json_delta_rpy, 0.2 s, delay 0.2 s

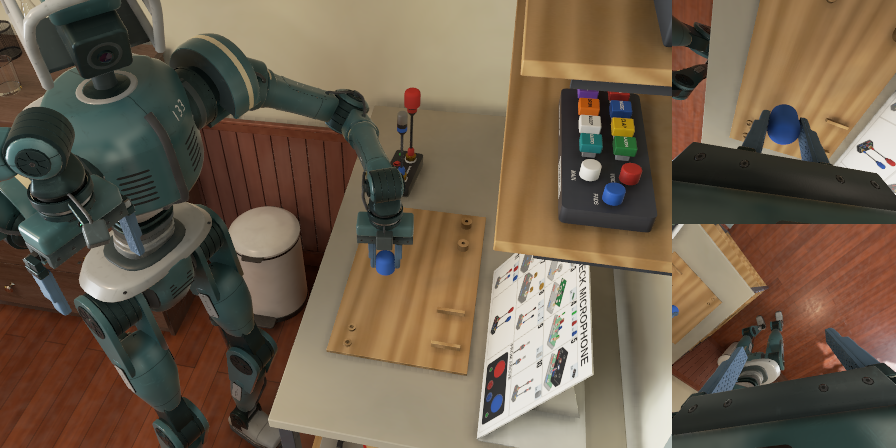R 321 -265 533, 0 0 -100, 0 -100 0, 110. L 406 266 128, 0 -1 -100, 86 51 0, 39. Base. Camera 931 -518 1152, -46 55 -69, 80 59 -6

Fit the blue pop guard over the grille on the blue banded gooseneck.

{"left": {"position": {"x": -19.8, "y": 40.0, "z": 22.8}, "rotation": {"roll": 0.0, "pitch": -0.2, "yaw": -0.8}, "grip": 0.28}}
